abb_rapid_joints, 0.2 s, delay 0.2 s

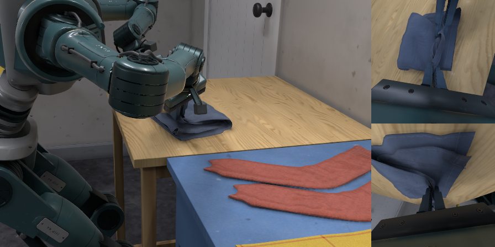R joints 74 74 -83 137 -84 52 -59, 324 -140 836, 8 61 -79, -89 -31 -34, 8. L joints 90 24 -101 138 -134 67 38, 309 -44 835, 36 -50 -79, -93 -16 -33, 6. Torso joints 268. Base. Camera 13 -1221 1212, 28 90 -34, 96 -29 2
T_ROB_R: MoveAbsJ [73.9,74.4,-82.9,136.5,-83.5,52.2,-58.9], vmax, fine, tool0;
T_ROB_R: g_MoveTo 7.6;
T_ROB_L: MoveAbsJ [89.9,24.1,-100.8,138.5,-133.8,66.9,38.3], vmax, fine, tool0;
T_ROB_L: g_MoveTo 5.5;
Set_torso [267.8];
Set_base [0.0,0.0,0.0];

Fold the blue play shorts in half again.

T_ROB_R: MoveAbsJ [74.5,73.4,-82.9,136.0,-82.5,54.5,-57.1], vmax, fine, tool0;
T_ROB_R: g_MoveTo 47.6;
T_ROB_L: MoveAbsJ [89.6,24.8,-100.0,137.9,-130.7,65.2,37.4], vmax, fine, tool0;
T_ROB_L: g_MoveTo 45.5;
Set_base [0.0,-0.1,0.0];
